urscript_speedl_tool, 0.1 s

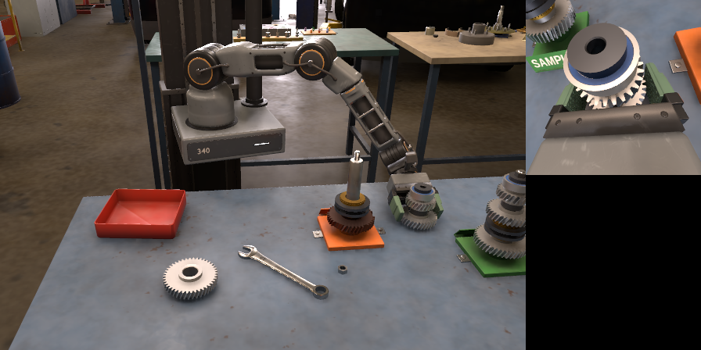R 380 607 948, 10 38 -92, -99 0 -11, 88. Base. Camera 636, 0 47 88, 100 0 0

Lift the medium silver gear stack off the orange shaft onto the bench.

speedl(in_tool([-0.004, -0.007, -0.004, 0.00, 0.00, 0.00]), a=5)
rq_move(0)
set_base([0.000, 0.000, 0.00])
